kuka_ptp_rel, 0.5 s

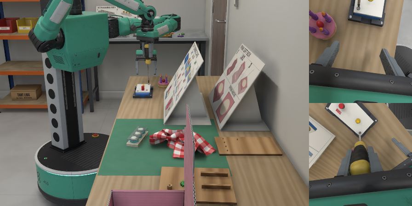R joints 136 1 -127 93 140 -64 155, 522 55 188, 0 -1 -100, -100 3 0, 29. L joints 93 56 -97 137 73 -60 32, 452 126 69, 29 -40 -87, -81 -59 0, 85. Torso joints 467. Base. Camera 1686 -1381 582, -58 74 -34, 79 61 -1

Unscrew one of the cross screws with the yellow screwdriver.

R: PTP_REL {A1 -0.23, A2 0.05, A3 -0.17, A4 0.40, A5 -0.21, A6 0.60, A7 0.44}
R: GRIP(0.9)
